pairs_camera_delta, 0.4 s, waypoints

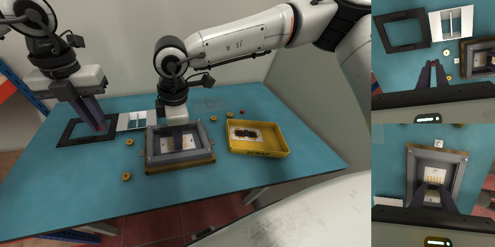R -26 54 451, 1 68 73, 18 72 -67, 38. L -245 7 402, 0 68 73, 98 -13 13, 13. Base. Camera 407, 0 -68 -73

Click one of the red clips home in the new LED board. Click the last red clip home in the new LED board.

R: position x=+27 y=-43 z=-20 rotation rx=-0.1 ry=+0.0 rz=+0.1 grip=-11 | L: position x=+29 y=+2 z=-1 grip=-13 | base forward=+1 left=+0 turn_left=+0.0
